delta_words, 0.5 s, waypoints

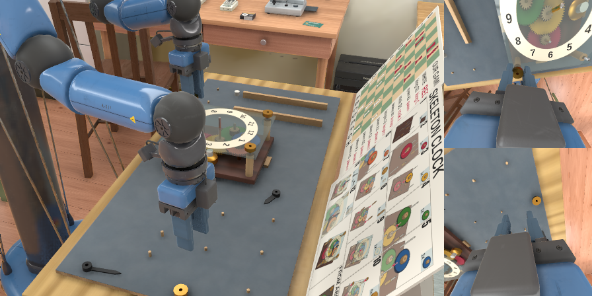R -50 583 604, 5 100 -4, -49 -1 -87, 37. L -70 568 1072, 7 100 -5, -62 0 -79, 24. Base. Camera 685, 0 56 83, 100 0 0

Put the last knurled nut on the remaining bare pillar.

R left 19 down 54 near 51 cw 8 tipright 1 L up 1 close 24
